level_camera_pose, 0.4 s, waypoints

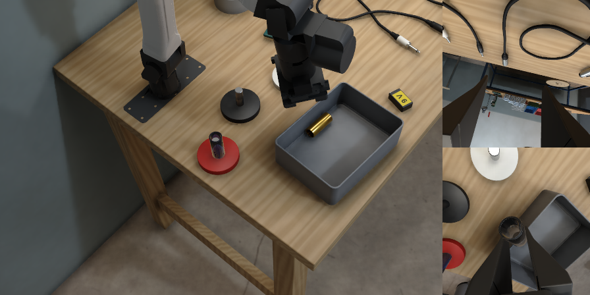R 76 775 652, 16 98 8, 98 -16 7, 24. L 380 783 1048, 44 71 -55, 72 8 69, 75. Camera 899, -8 83 55, 100 9 0
R519694413516598508598484507024 L595696512544571445572508569075

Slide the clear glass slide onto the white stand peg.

R517695427520591537597488479022
